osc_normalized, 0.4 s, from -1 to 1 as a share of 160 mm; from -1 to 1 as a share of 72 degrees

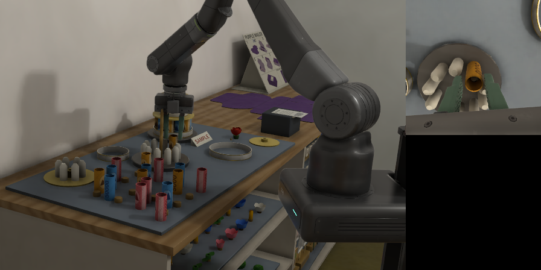R 422 -448 87, 0 0 -100, -99 16 0, 31. Base. Camera 524 1281 595, -11 -95 -28, -99 9 5

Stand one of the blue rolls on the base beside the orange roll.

[-0.014, 0.020, 0.104, 0.005, -0.002, 0.003, 0.44, 0.000, 0.000, 0.000]
